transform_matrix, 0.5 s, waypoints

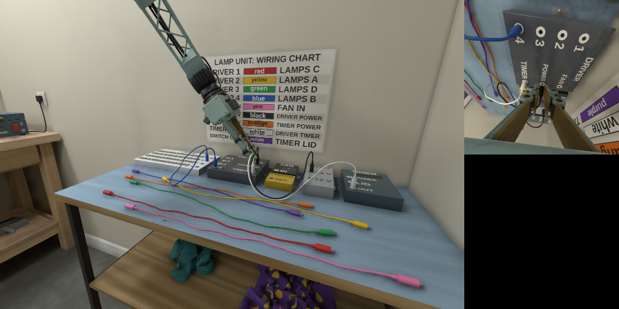R 917 -425 927, -1 -60 -80, 100 -1 -1, 12. Camera 185 -648 1155, 89 36 -29, 38 -92 0
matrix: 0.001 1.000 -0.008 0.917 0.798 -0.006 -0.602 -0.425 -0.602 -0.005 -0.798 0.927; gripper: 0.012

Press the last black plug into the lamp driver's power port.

matrix: 0.002 1.000 -0.007 0.918 0.798 -0.005 -0.602 -0.425 -0.602 -0.004 -0.798 0.914; gripper: 0.000
